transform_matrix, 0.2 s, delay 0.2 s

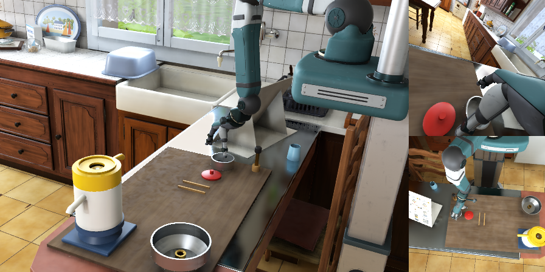R 450 -170 99, 8 12 -99, 79 -61 0, 96, tips 15 -13 123, 21 104 125, 4 106 125. Camera -49 1162 750, 35 -85 -39, -91 -40 6
matrix: 0.602 0.794 0.083 0.450 0.786 -0.607 0.116 -0.170 0.143 -0.005 -0.990 0.099; gripper: 0.096; thumb: 0.015 -0.013 0.123; index: 0.021 0.104 0.125; middle: 0.004 0.106 0.125

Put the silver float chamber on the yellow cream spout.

matrix: 0.671 0.735 0.097 0.439 0.728 -0.678 0.099 -0.213 0.138 0.004 -0.990 0.070; thumb: 0.015 -0.012 0.123; index: 0.021 0.106 0.125
